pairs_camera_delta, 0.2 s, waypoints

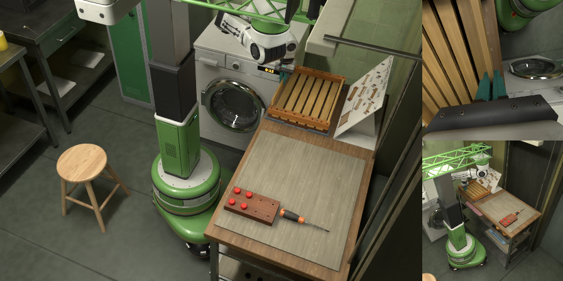R 369 -307 2124, -1 69 72, -92 -29 27, 9. Base. Camera 2311, -1 -68 -73

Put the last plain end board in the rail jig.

position x=+1 y=+3 z=+2 grip=-9 | base forward=+0 left=+0 turn_left=+0.0
